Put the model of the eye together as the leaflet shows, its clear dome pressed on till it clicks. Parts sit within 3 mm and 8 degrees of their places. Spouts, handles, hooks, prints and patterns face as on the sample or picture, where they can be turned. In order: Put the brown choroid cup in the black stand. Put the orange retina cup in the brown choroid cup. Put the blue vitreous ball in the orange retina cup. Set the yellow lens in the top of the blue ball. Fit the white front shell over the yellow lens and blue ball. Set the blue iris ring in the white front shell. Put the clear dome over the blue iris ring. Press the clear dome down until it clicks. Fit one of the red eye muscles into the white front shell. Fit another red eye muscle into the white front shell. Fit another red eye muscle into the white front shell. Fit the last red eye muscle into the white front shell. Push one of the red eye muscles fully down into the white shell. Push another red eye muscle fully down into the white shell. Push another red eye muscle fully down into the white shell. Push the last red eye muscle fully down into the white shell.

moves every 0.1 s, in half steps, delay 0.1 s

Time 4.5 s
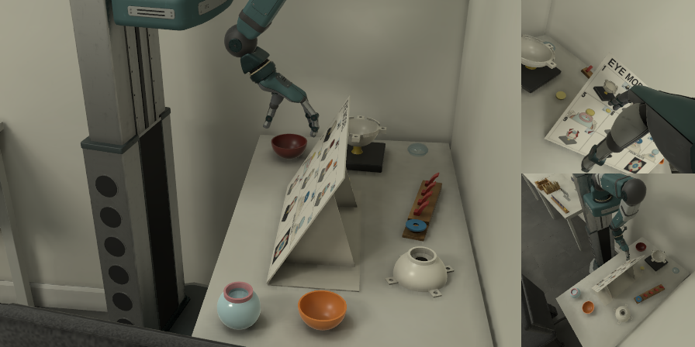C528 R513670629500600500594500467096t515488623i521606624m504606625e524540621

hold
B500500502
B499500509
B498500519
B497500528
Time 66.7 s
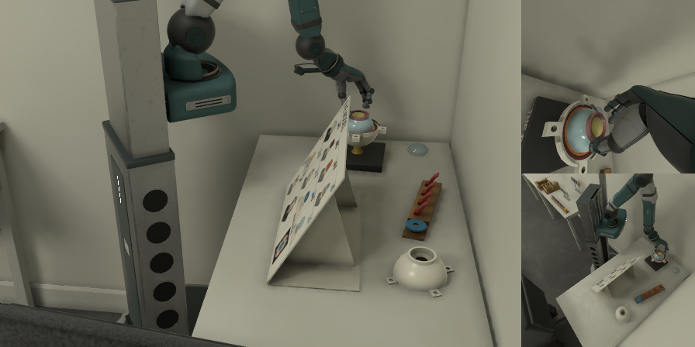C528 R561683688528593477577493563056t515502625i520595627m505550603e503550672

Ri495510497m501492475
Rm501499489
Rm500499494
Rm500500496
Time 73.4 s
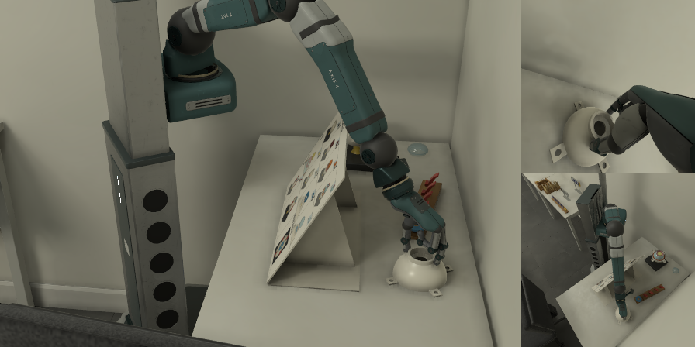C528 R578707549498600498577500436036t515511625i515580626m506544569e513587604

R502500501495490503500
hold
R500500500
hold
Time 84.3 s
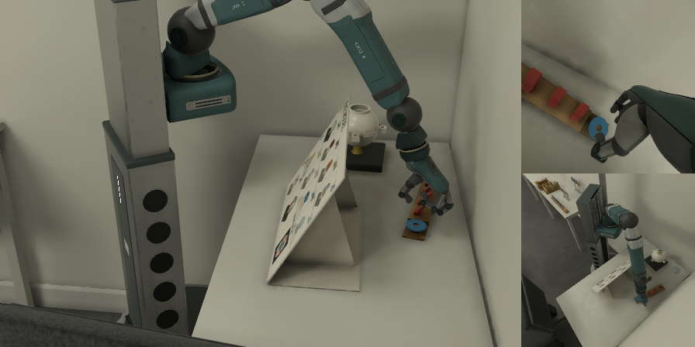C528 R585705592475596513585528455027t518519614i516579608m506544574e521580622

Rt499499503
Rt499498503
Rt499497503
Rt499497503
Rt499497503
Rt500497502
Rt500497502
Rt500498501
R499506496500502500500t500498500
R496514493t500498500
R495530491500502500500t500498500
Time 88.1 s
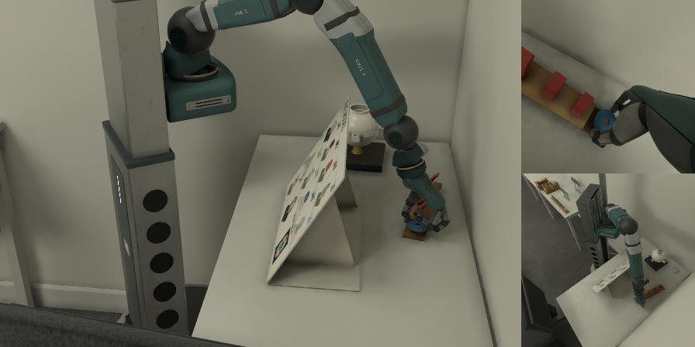C528 R584715590475596514584528454022t524525624i516580608m506544574e524587619

Rt499505500i500499500
Rt497506500
Rt496506500
hold
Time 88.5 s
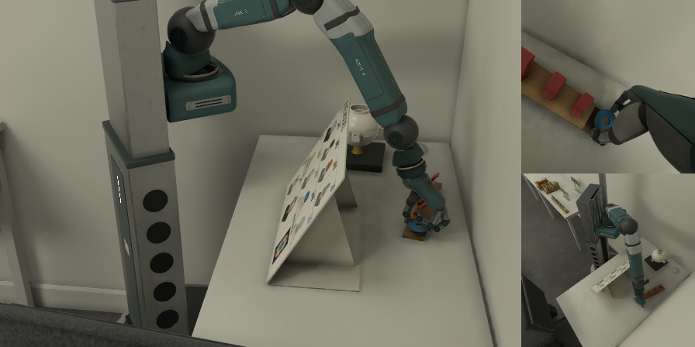C528 R584715590475596514584528454021t522526625i516580608m506544574e524587619

hold
R500498500
R499490502
R497468505
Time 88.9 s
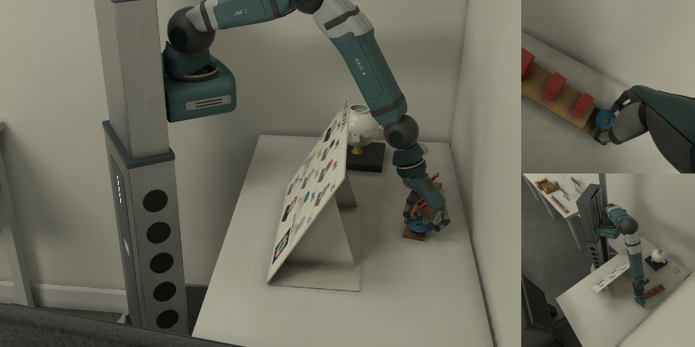C528 R584714590475596514584528454020t521527626i515581608m506544574e523586619

R497442513500498500500
R491424542500494500500
R484418573500488500500
R478426597500484500500
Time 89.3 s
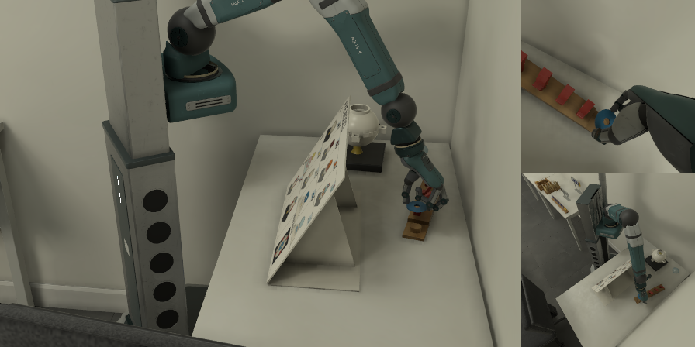C528 R582700599475596512586528458016t521530625i516579608m506544574e519572626

R475440608500482500500t496506499
R476452612501480502500t496506499
R485470576501486502500t496506499
R494490533t498506499
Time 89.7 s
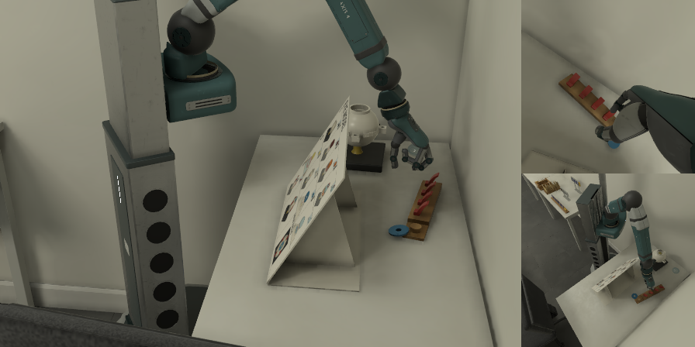C528 R577689619474596509591527469010t517536624i516579608m506544574e513560637

hold
hold
hold
R497500495501502502500t500481502i499504509
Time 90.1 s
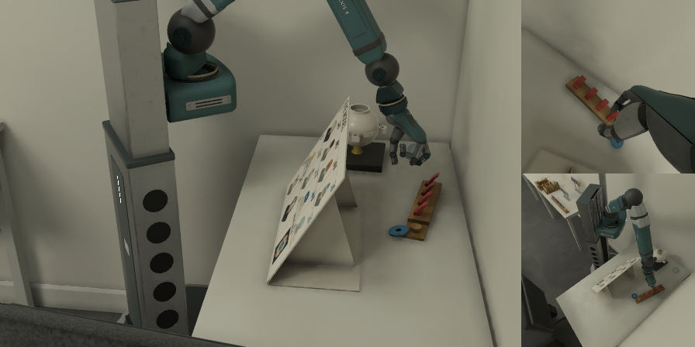C528 R577689620473596509591528469006t516540624i516579609m506544574e513560638

R491502484503508503500t499452501i499516517
R481508462506518507500i500518515
R472514441509528512500
R464520427512536515500t500490498i501506501
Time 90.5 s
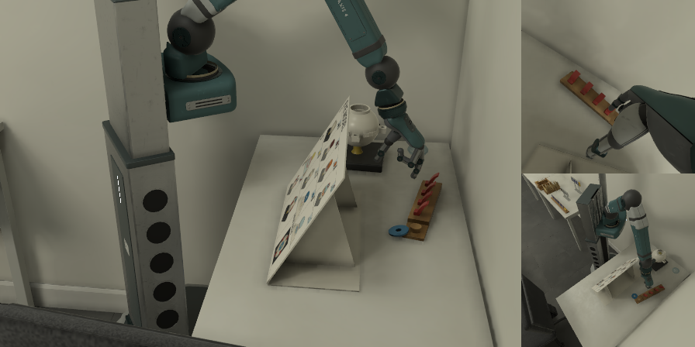C528 R573691613470594517585534459061t515495625i515598626m506544574e513562633

R462526421513538517500
R464534429512534515500
R470538444509526512500
R483530467504516507500
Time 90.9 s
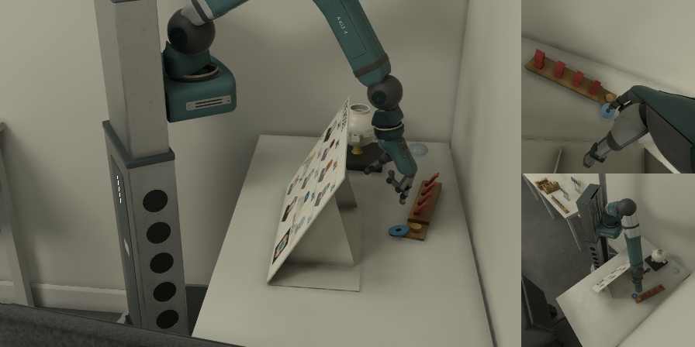C528 R566697599466588533568547443064t515492624i515599626m506544574e514568623

R492518488
R499508498
hold
R500500500500500500500
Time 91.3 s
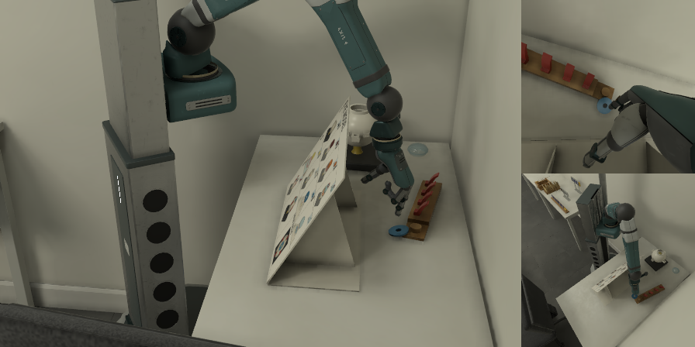C528 R565700597466588534566548442064t515492624i515599626m506544574e515570621

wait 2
R500506500
R502512499
R506520498
R508528500
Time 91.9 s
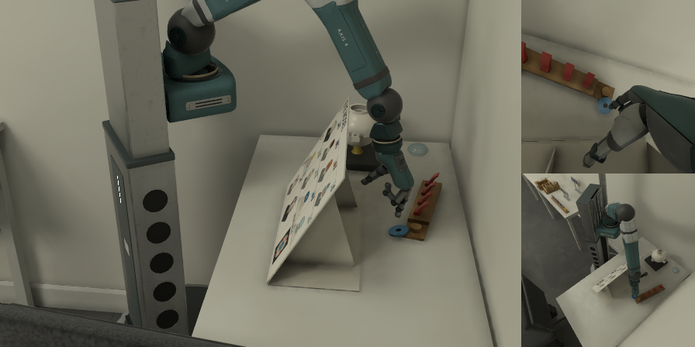C528 R565702597466587535566548442064t515492624i515599626m506544574e516572621

R508532500
R504534499
R502528499
R500520500
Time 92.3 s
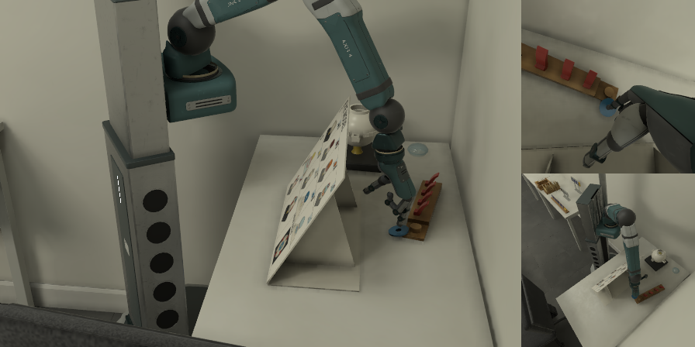C528 R566709597466587535566548442064t515492624i515599626m506544574e519578619

R500514500
hold
R500502500i500504499
R496502499
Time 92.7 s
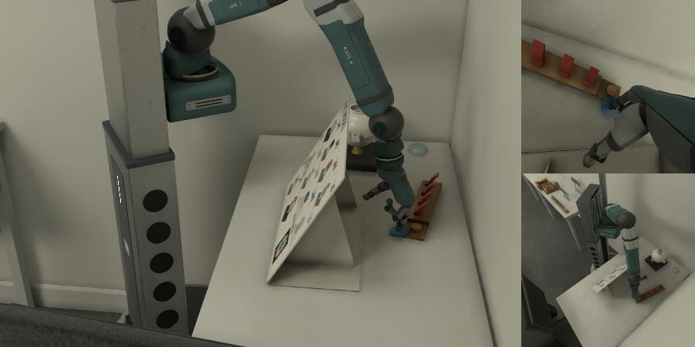C528 R566711597466588534566548442063t515492624i515598626m506544574e519579619

R486504495i500505498
R481504491500504500500i499505498
R480506480500506500500
R486504471500506500500
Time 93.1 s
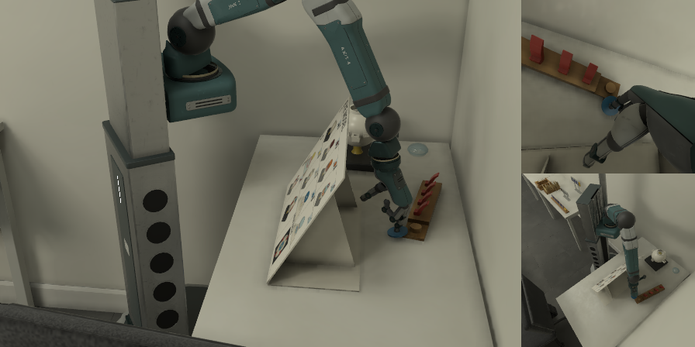C528 R564711596467588535565548441064t515492624i515599626m506544574e518578617

R491502467501506502500i499506498
R495502464
R499502465500502500500i499507497
R506502467498502499500
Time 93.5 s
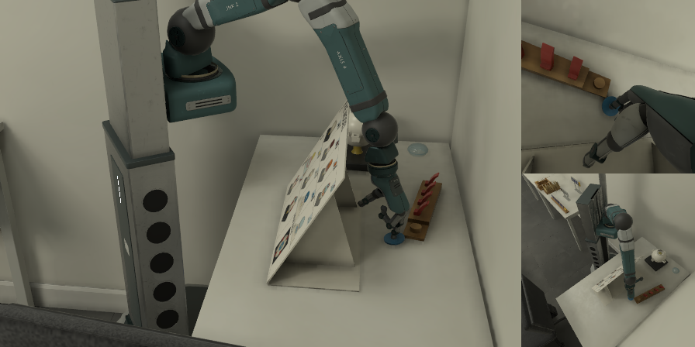C528 R562712589468588536563548439065t515492624i515601625m506544574e517580614

R514502469497498497500
R520502474495496495500i500505498
R523504479495494495500i500503499
R528502482495492495500i501502499
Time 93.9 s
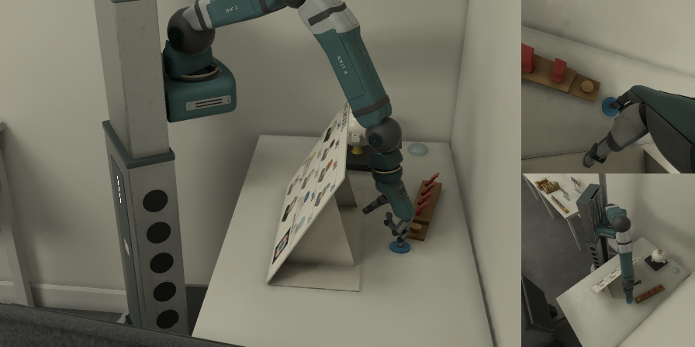C528 R566712582470589533565545438065t515492624i514601625m506544574e517583612

R529502486495490495500i501501500
R532504487494490493500
R532504487492490494500
R530504490492490494500
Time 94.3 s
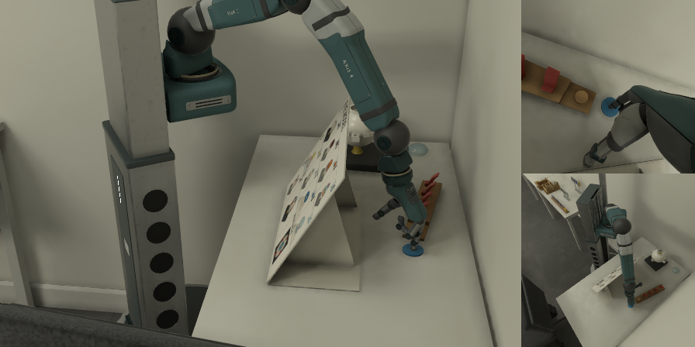C528 R572713579471592527571539441065t515492624i515600625m506544574e519586612

R531504492492490494500
R531504492492492494500
R529504492494492493500
R525502493495492495500
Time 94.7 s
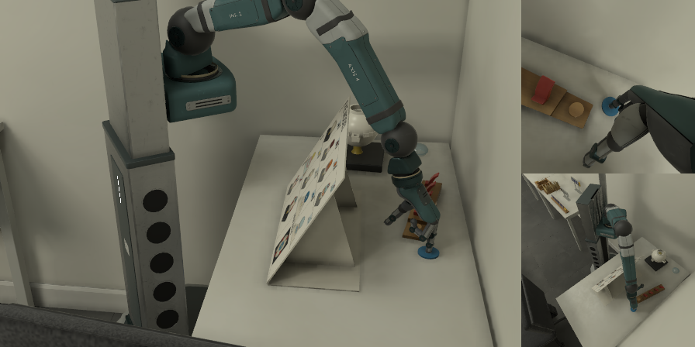C528 R579714577474594520577533445065t515492624i515601625m506544574e520589612

R515502496497496497500i500499500
R508500500497498497500
hold
R500500500i500501500
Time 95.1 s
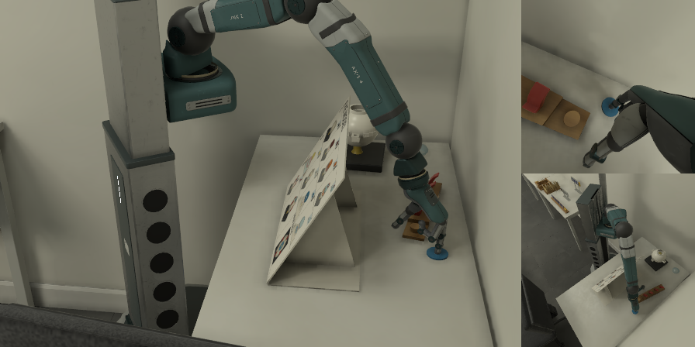C528 R582714576476596516579529446065t515492624i515600625m506544574e521590613

hold
hold
R500496500t500503500i500497500
R502488499t501511499i500489500
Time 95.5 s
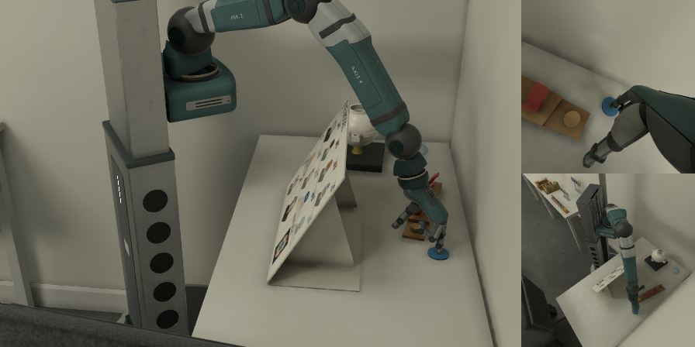C528 R582714576476596516579529446065t515493624i515601625m506544574e521590613

R504472499499500498500t501511499i500489498
R505464497497500495500t500510494i500489492
R514476490491500488500t500510488i500491488
R523500484487500481500t500504493i500496492
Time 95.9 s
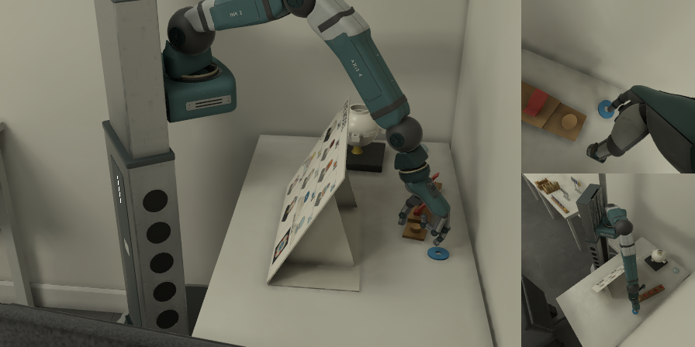C528 R583708575479597514580526446043t516506621i515585620m506544574e519585613

R526514481486500479500t500503493i500497492
R524520481486500479500t500503497i500498498
R522522482486500479500t500509497i501493499m500500498
R517524487489500482500t500503498i500498500m500500499
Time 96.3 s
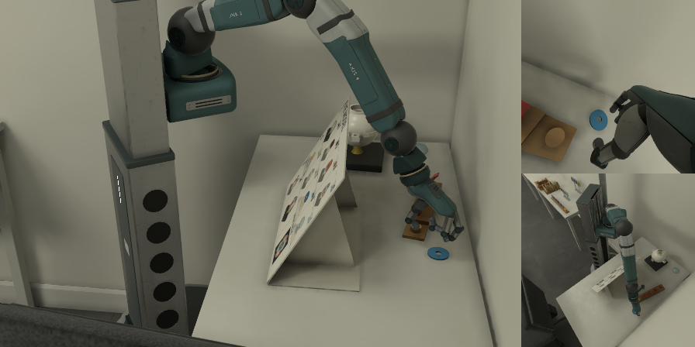C528 R589711570494600504583507444034t516513613i515580612m506544574e521589612

R511518493493500489500t500506498i501494498m500500498
R503510497t500508498i501492497m500500497
R500504500m500500497
Rt500494499i499507500m500500503
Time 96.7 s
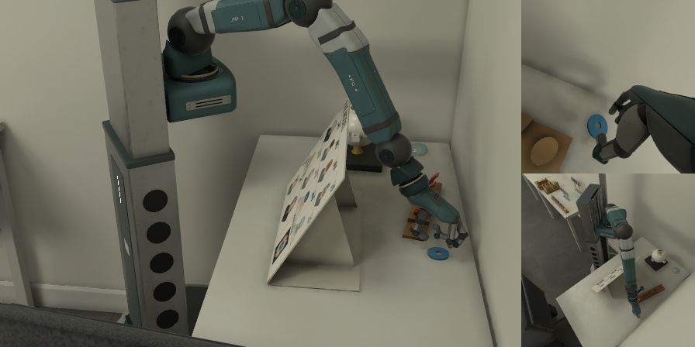C528 R591715569500600500583500444022t516521610i517572610m506544571e521592612

Rm500500504
R500500500m500500503
hold
hold
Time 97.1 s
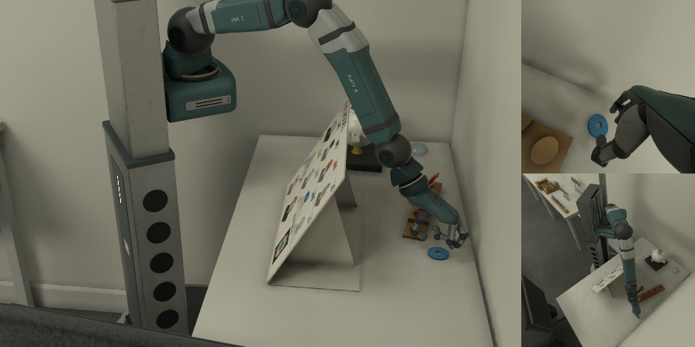C528 R591715569500600500583500444033t516514610i516580610m506544574e521592612

R502504499
R504508499501500502500
R506516498
R506520498
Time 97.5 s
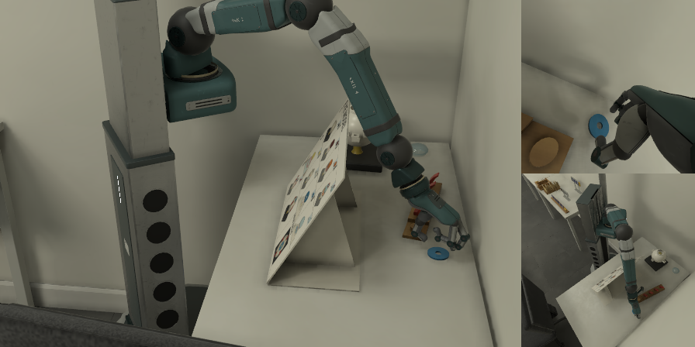C528 R592717569499600500583501444033t516514609i516580610m506544574e522594612

R504522499500500500500
R500520500
R500512500
hold
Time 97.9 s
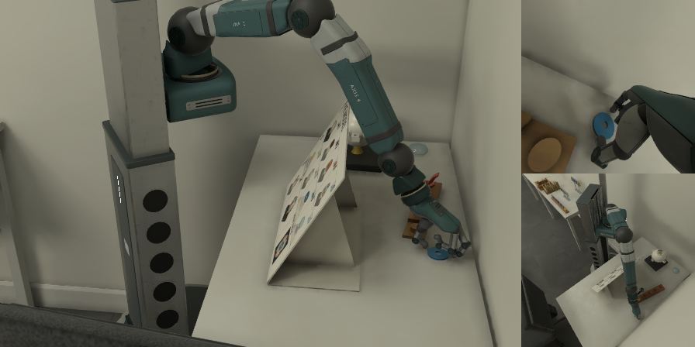C528 R593721568499600500583501444033t516514609i516580610m506544574e523598611

R500502500
hold
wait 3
R500502500
hold
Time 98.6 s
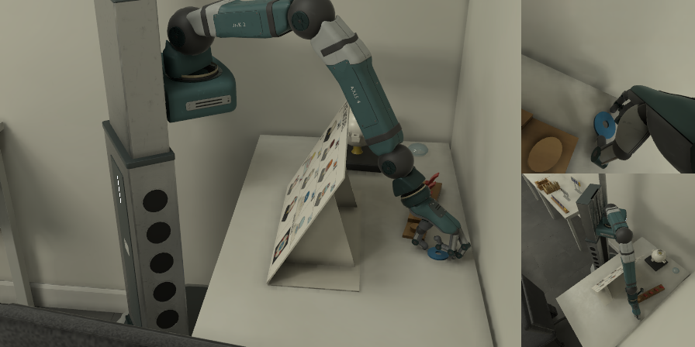C528 R593721568499600500583501444033t516514609i516580610m506544574e523598611

R500504500
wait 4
Rt500501500i500499500
Rt500503500i500496499m500500498
Rt500504500m500500497
Rm500500497
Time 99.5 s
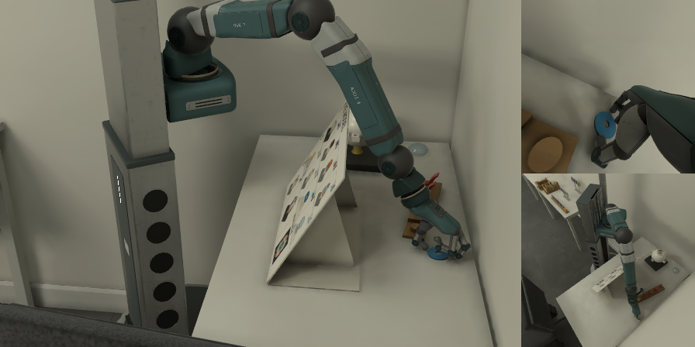C528 R593722568500600500583501444031t516515609i516578609m506544573e523598611

R500502500t500502500m500500497
Rt500502499i500499499m500500497
R500500500m500500497
Rm500500497
Rt501502498i501498498m500500497
Rm500500497
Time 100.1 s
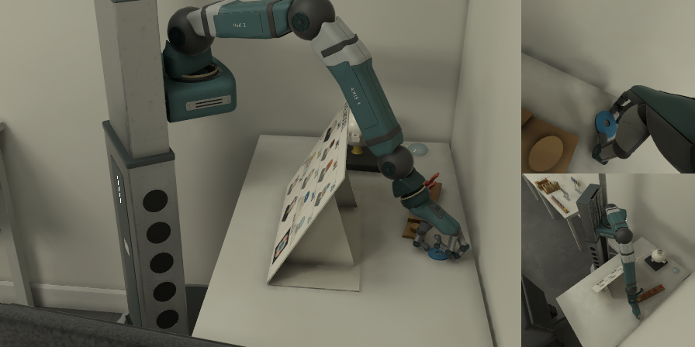C528 R592722568499600500583501444026t516519608i516575608m506544567e523599611

Ri500499499m500501498
Rt500502499i500497500
Rt500501500i500499500m500500501
Rt499499501i500501500
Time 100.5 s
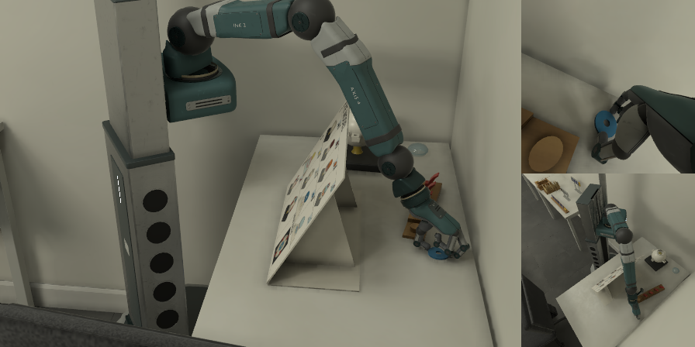C528 R593722568499600500583501444026t516519607i516574607m506544565e523598611

Rt499497502i500504500
Rm500500501
R500502500t500497500i499503501m500499504
Rm500500506
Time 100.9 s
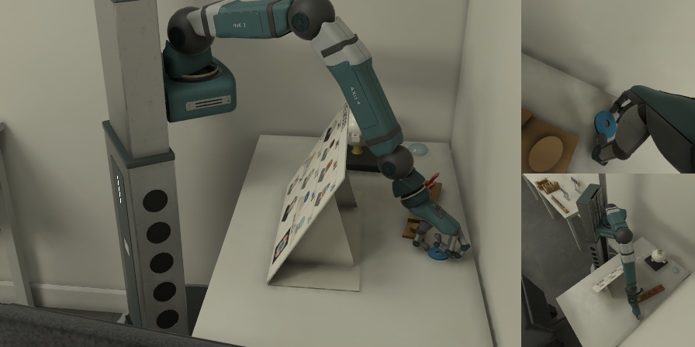C528 R593722568499600500583501444030t515516609i516578607m506544567e523599611

R500502500t500499499m500500506
R500504500m500500503
hold
hold
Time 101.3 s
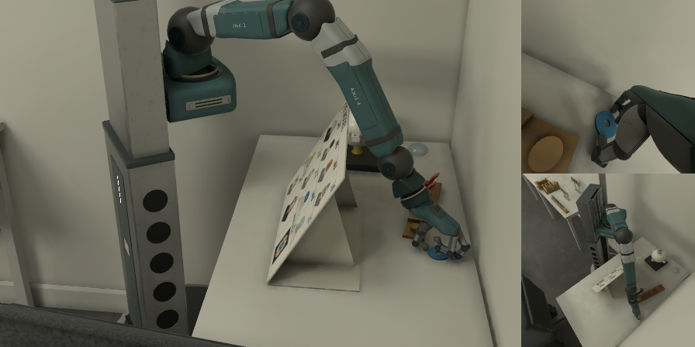C528 R593722568500600500583500444031t516515607i516579608m506543573e523599611

hold
R500504500501500502500
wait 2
Rt501503499i501495500m500500502
Rt501504499
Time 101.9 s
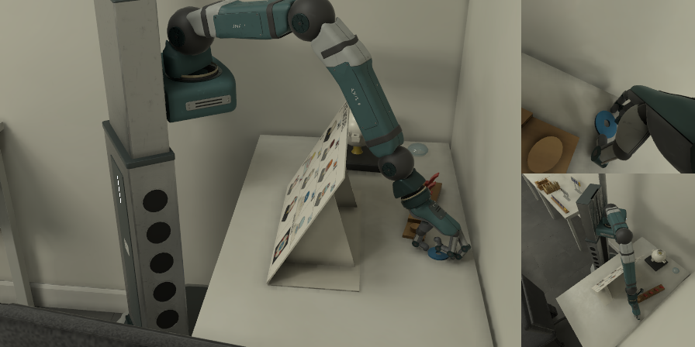C528 R593722568499600500583501444028t516517607i516576608m506543574e523599611

Rt501504499i501495500
Rt500505499i500495500
Rt500501500i500499500m500500499
Rt500503499i500497499m500500497
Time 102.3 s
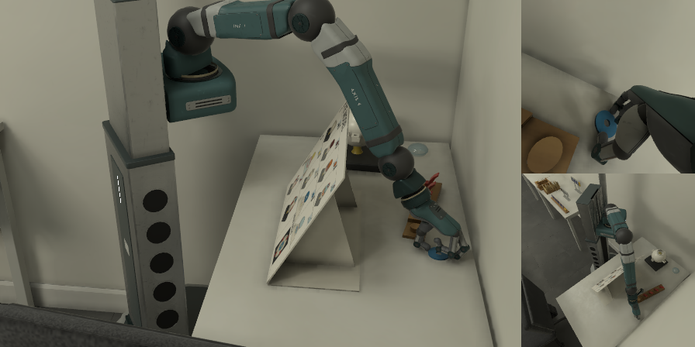C528 R593722568499600500583501444025t516519606i516574607m506543573e523599611

hold
Rt500504499i501496499m500500497
Rm500500497
hold
Rm500500497
hold
Rm500500497
hold
